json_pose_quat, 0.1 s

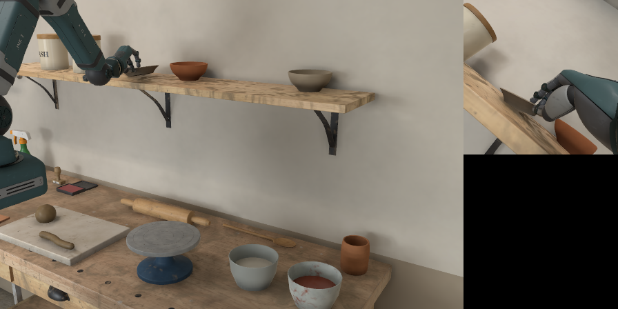R 715 185 1455, 84 22 -50, 48 13 87, 0, tips 13 36 123, 26 47 124, 4 55 125. Camera -507 -1027 1637, 80 53 -28, 55 -83 0
{"arm": {"position": [0.715, 0.185, 1.455], "rotation": [0.306, 0.530, 0.685, 0.395], "gripper": 0.000, "thumb": [0.013, 0.036, 0.123], "index": [0.026, 0.047, 0.124], "middle": [0.004, 0.055, 0.125]}}

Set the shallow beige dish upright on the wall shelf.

{"arm": {"position": [0.716, 0.183, 1.439], "rotation": [0.307, 0.529, 0.685, 0.395], "thumb": [0.016, 0.054, 0.116], "index": [0.020, 0.037, 0.119], "middle": [0.004, 0.047, 0.121]}}
